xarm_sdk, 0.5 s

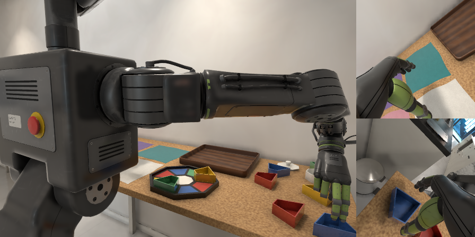R 400 -553 79, 0 1 -100, -100 -3 0, 90, tips 15 -6 124, 23 99 125, 6 99 126, -10 40 66, -21 39 60. L 546 195 211, 0 0 -100, -100 0 0, 96, tips 15 12 123, 21 -106 124, 4 -106 125, -13 -107 122, -28 -104 102. Base. Camera -263 -453 386, 86 49 -14, 50 -87 1
right.set_servo_cartesian([400.4, -553.5, 79.1, -180.0, 0.8, -88.1])
right.set_gripper_position(801)
right.move_thumb(14.7, -6.0, 124.5)
right.move_index(23.3, 99.4, 125.3)
right.move_middle(6.2, 99.5, 125.6)
right.move_ring(-9.8, 40.5, 66.0)
right.move_little(-21.1, 38.7, 60.0)
left.set_servo_cartesian([546.5, 195.3, 210.6, 179.9, 0.1, -90.0])
left.set_gripper_position(850)
left.move_thumb(15.0, 12.0, 123.1)
left.move_index(21.1, -105.7, 124.2)
left.move_middle(4.0, -106.2, 125.3)
left.move_ring(-12.6, -106.9, 121.5)
left.move_little(-28.1, -104.4, 102.2)
base.move(0.0, 0.0, 0.0)

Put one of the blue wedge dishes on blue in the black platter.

right.set_servo_cartesian([400.2, -553.9, 76.8, -179.9, 0.5, -88.1])
right.set_gripper_position(796)
right.move_thumb(14.8, -5.9, 124.5)
right.move_index(23.3, 99.3, 125.3)
right.move_middle(6.1, 99.1, 125.6)
right.move_ring(-9.8, 40.5, 65.9)
right.move_little(-20.9, 38.6, 60.0)
left.set_servo_cartesian([546.3, 195.5, 210.6, 179.8, 0.1, -90.0])
base.move(-0.2, 0.1, 0.0)
